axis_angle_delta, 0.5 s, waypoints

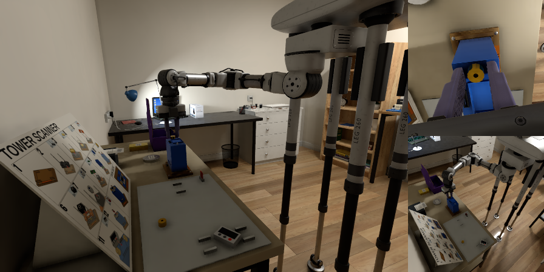R 687 -220 961, 0 1 -100, -100 -7 0, 28. Base. Camera 862 607 1160, -34 -91 -24, -93 36 -3

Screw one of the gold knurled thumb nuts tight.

position: 0.1 0.1 0.0; rotation: 0.00 0.00 1.00 58.6
base: 0.0 0.0 0.0
